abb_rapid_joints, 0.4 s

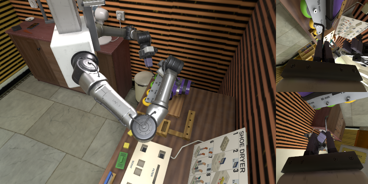R joints 59 57 -49 119 -70 74 107, 439 -184 268, -4 71 -71, -80 -45 -40, 24. L joints 64 24 -66 122 74 -67 -62, 399 -68 232, 2 -71 -70, 46 -61 64, 5. Torso joints 321. Base. Camera 150 -894 878, 14 68 -72, 97 -23 -3
T_ROB_R: MoveAbsJ [59.0,57.2,-48.6,118.8,-70.3,74.3,107.4], vmax, fine, tool0;
T_ROB_R: g_MoveTo 24.2;
T_ROB_L: MoveAbsJ [64.3,23.8,-66.2,121.6,74.0,-66.8,-62.0], vmax, fine, tool0;
T_ROB_L: g_MoveTo 5.3;
Set_torso [320.7];
Set_base [0.0,0.0,0.0];

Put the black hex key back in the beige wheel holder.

T_ROB_R: MoveAbsJ [59.9,58.6,-47.3,118.0,-67.9,75.9,106.3], vmax, fine, tool0;
T_ROB_L: MoveAbsJ [56.8,22.0,-62.3,124.4,70.3,-70.0,-16.2], vmax, fine, tool0;
T_ROB_L: g_MoveTo 0.3;
Set_base [0.0,0.1,0.0];
